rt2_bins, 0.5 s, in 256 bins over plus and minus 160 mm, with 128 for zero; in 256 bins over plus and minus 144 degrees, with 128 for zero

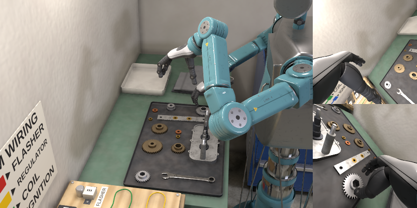R 368 -250 65, 0 0 -100, 95 30 0, 51, tips 15 14 124, 24 80 126, 6 80 125. L 436 210 463, 6 1 -100, -96 26 -5, 96, tips 15 12 123, 23 -106 124, 6 -106 125. Base. Camera 291 1300 1089, 17 -82 -56, -98 -18 -3

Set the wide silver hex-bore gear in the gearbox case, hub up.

0 128 128 116 128 128 128 125 128 131 128 128 126 128 128 126 128 128 128 128 128 128 128 0 128 128 128 128 128 128 128 128 128 128 128 128
